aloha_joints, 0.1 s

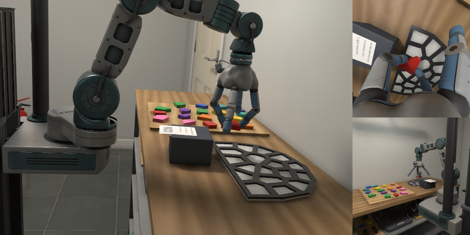R joints 62 -64 12 95 -1 73 29, 514 -126 106, 0 0 -100, 90 -43 0, 32, tips 0 -25 158, 114 0 147, 0 26 158, -114 0 147. Torso joints 517. Base. Camera 187 -1038 359, 17 95 -26, 98 -15 9
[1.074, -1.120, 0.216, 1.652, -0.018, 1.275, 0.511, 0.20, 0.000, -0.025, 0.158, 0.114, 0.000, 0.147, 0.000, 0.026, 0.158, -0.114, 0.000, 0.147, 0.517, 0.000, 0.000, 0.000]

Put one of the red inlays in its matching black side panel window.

[1.114, -1.017, 0.300, 1.574, -0.015, 1.269, 0.583, 0.11, 0.000, -0.021, 0.157, 0.113, 0.000, 0.147, 0.000, 0.021, 0.156, -0.113, 0.000, 0.147, 0.517, 0.000, 0.000, 0.000]
